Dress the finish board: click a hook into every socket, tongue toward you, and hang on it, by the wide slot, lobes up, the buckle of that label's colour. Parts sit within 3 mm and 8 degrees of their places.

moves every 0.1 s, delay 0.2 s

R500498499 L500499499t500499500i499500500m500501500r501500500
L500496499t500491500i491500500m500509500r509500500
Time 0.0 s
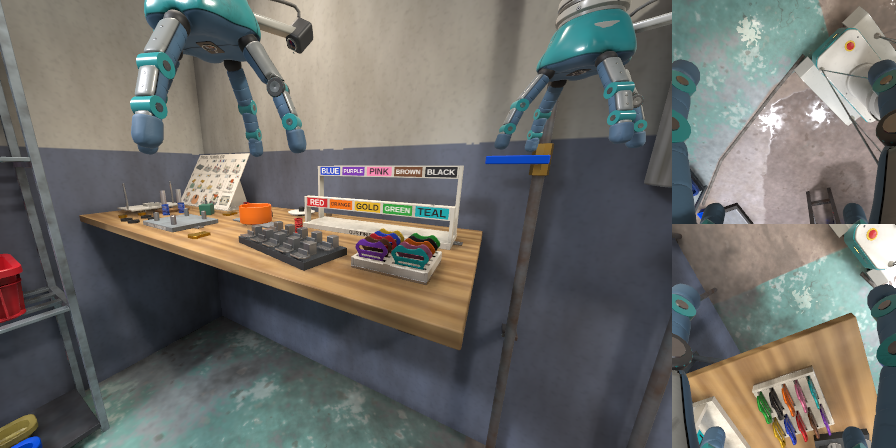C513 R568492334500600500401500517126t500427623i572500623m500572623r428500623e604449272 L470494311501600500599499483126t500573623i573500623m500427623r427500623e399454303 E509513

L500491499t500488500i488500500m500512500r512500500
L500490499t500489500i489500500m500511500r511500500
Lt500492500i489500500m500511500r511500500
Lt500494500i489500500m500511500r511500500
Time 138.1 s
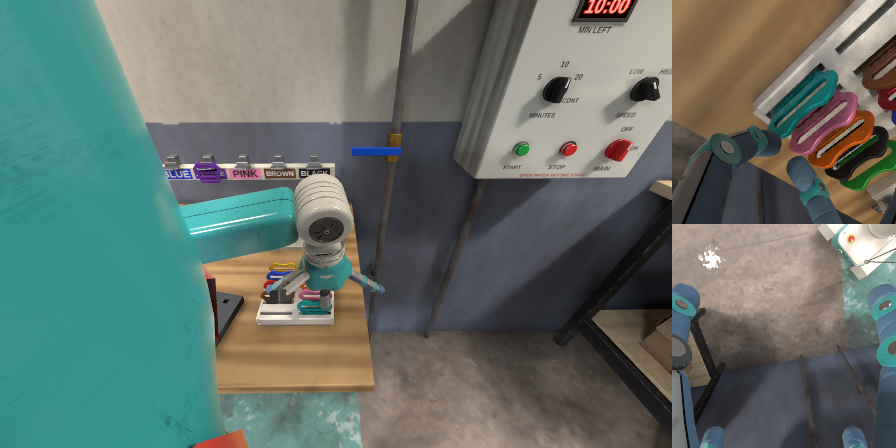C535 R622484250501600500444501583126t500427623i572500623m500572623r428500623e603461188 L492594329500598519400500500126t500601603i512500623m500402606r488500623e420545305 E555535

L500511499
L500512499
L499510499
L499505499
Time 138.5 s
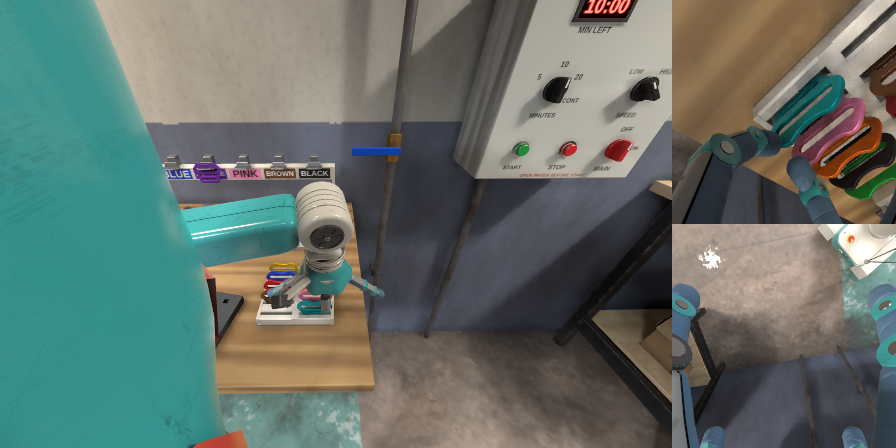C535 R622484250501600500444501583126t500427623i572500623m500572623r428500623e603461188 L492597329500598519400500500126t500601603i512500623m500402606r488500623e421545305 E555535

hold
hold
Li492500498r508500499
Lr508500499
Lr507500498
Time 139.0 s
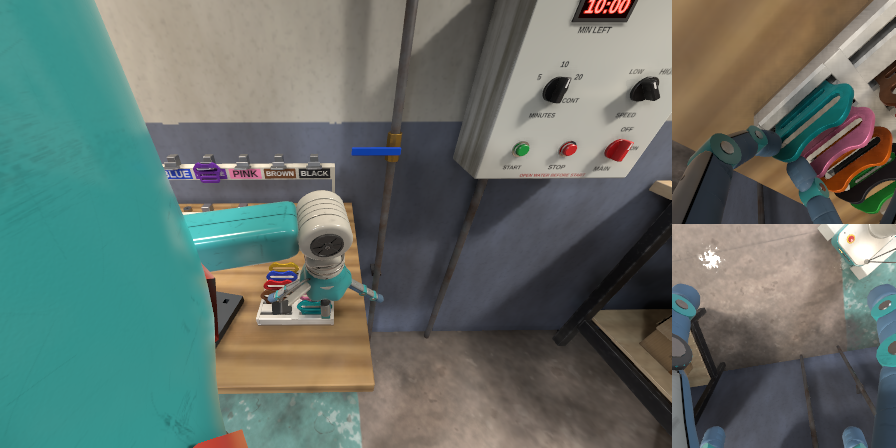C535 R622484250501600500444501583126t500427623i572500623m500572623r428500623e603461188 L492600329500598519400500500126t500601603i512500623m500402606r488500623e421545304 E555535

Li494500498r506500498
Li491500496r509500495
Li489500494r512500493
Li487500492r515500490
Li485500490r517500488
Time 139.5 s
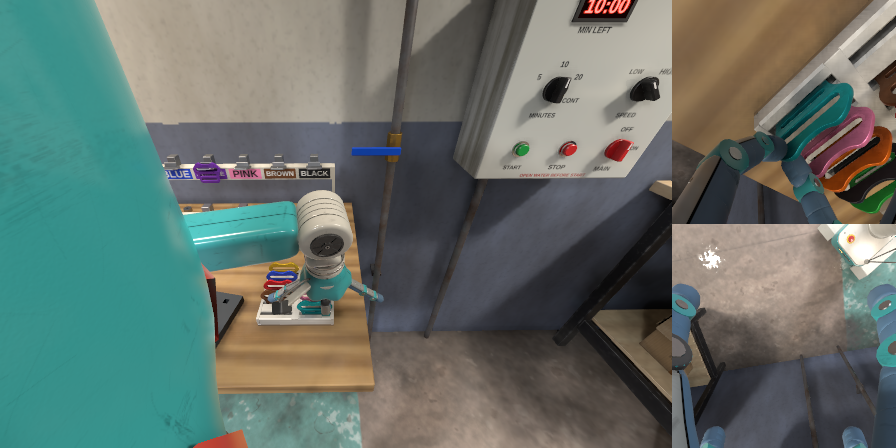C535 R622484250501600500444501583126t500427623i572500623m500572623r428500623e603461188 L492600329500598519400500500126t500601603i507500623m500402606r493500623e421545304 E555535

Li483500489r518500488
hold
hold
L499491500
L500482500
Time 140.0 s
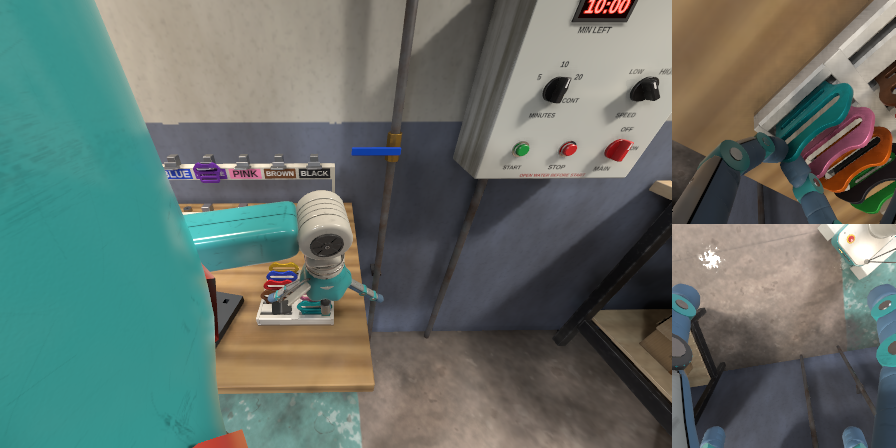C535 R622484250501600500444501583126t500427623i572500623m500572623r428500623e603461188 L492600329500598519400500500126t500601603i506500622m500402606r494500622e421545304 E555535

L500472500
L500464500
L499462504
L499466510499500500500
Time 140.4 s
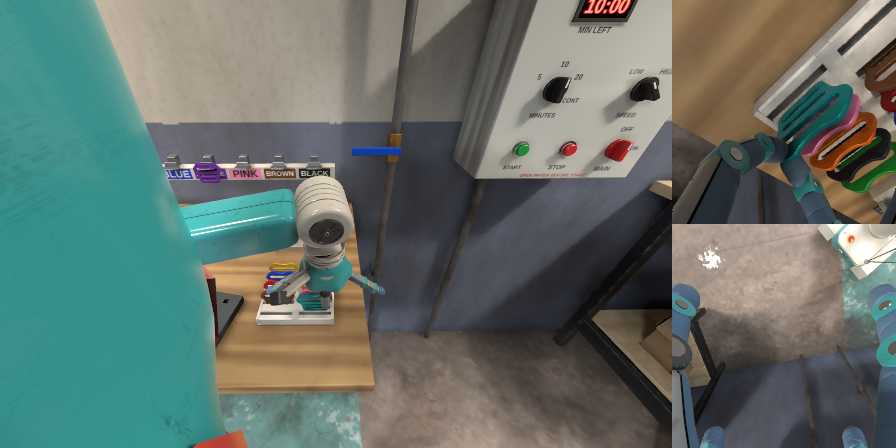C535 R622484250501600500444501583126t500427623i572500623m500572623r428500623e603461188 L492593329500598519400500500126t500601603i506500622m500402606r494500622e420545306 E555535

L498478521498500500500
L497490533497500501500
L496498543495499501500
L496502550494499501500
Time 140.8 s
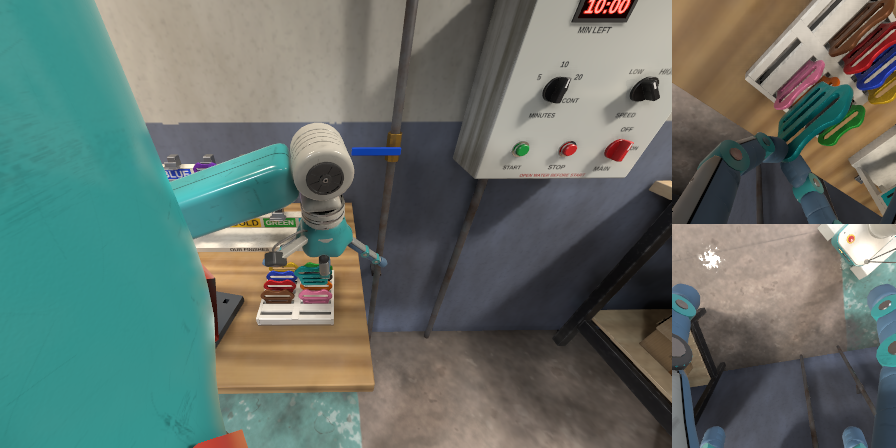C535 R622484250501600500444501583126t500427623i572500623m500572623r428500623e603461188 L492579334500598518400500501126t500601603i506500622m500402606r494500622e422543311 E555535

L496503552494499500500e510490522
L496503551495500500500e512490521
L496503546497500500500
L496502541
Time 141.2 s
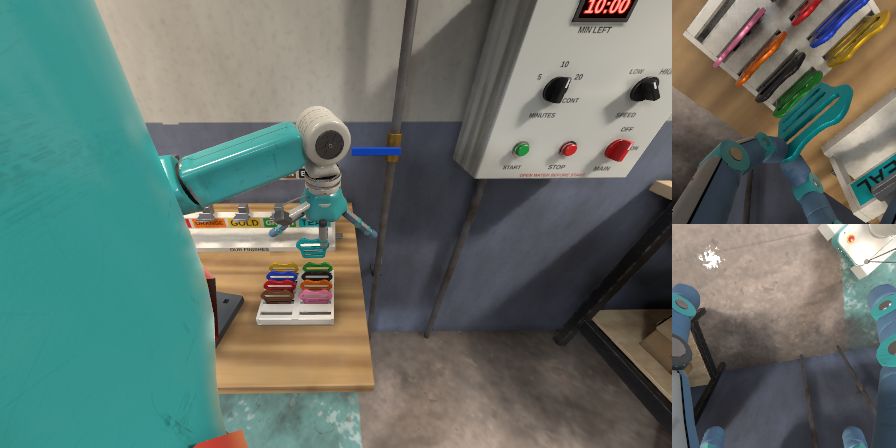C535 R622484250501600500444501583126t500427623i572500623m500572623r428500623e603461187 L491580354499600509400499499126t500601603i506500622m500402606r494500622e425538321 E555535

L497502530500500500500
L498501519
L499500508
hold
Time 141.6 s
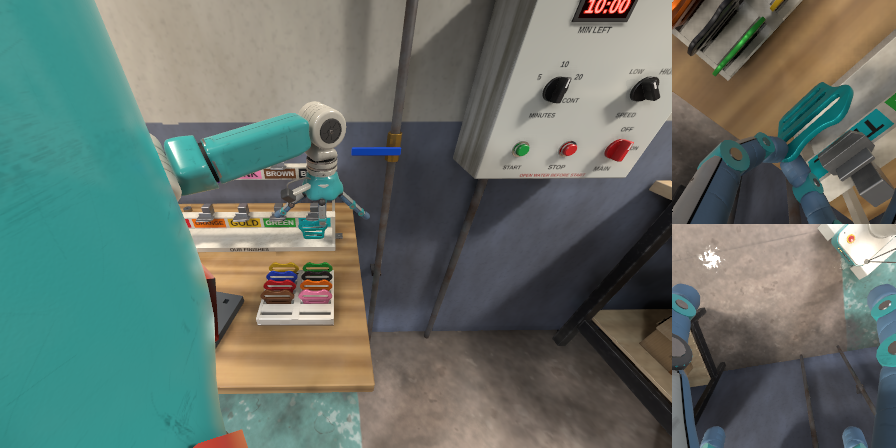C535 R622484250501600500444501583126t500427623i572500623m500572623r428500623e603461187 L490582372499600505400499499126t500601603i506500622m500402606r494500622e430534329 E555535

hold
hold
L499499500
L499499503499500501500
L499499508
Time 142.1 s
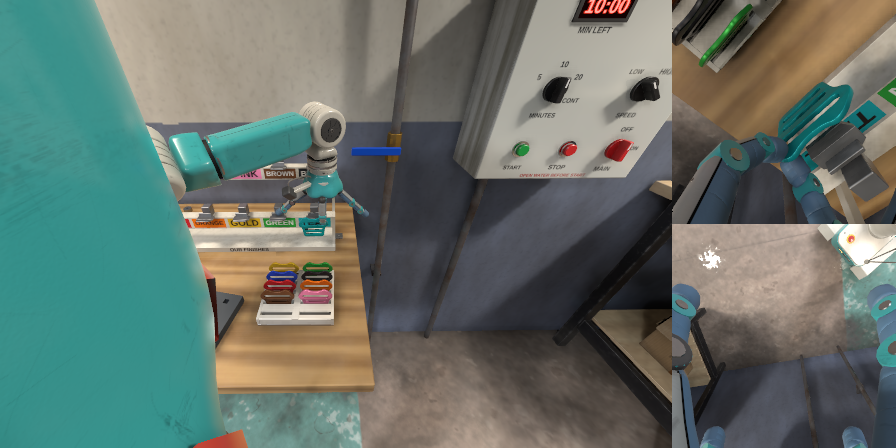C535 R622484250501600500444501583126t500427623i572500623m500572623r428500623e603461188 L490582374499600506400499500126t500601603i506500622m500402606r494500622e430533330 E555535

L499500511499500501500
L499500512
L499501511
L500501509
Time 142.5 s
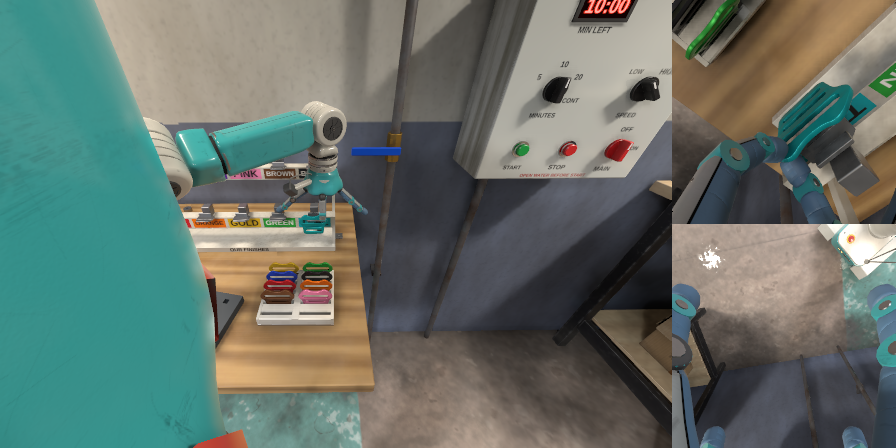C535 R622484250501600500444501583126t500427623i572500623m500572623r428500623e603461188 L489583378497600504400498499126t500601603i506500622m500402606r494500622e432532332 E555535

L500501506
hold
L499499500
hold
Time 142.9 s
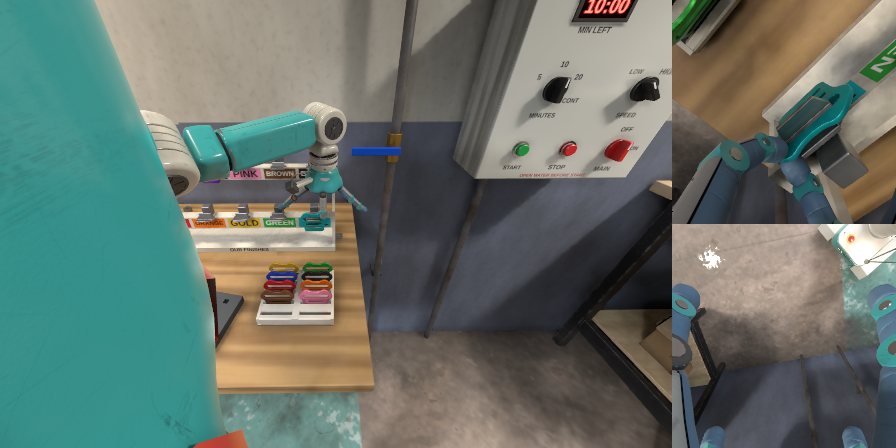C535 R622484250501600500444501583126t500427623i572500623m500572623r428500623e603461187 L490584382498600504400498499126t500601603i506500622m500402606r494500622e434531333 E555535

hold
Li509500500r491500500
hold
Li509500500r491500500
Li505500501r495500501
Li500500501r500500501
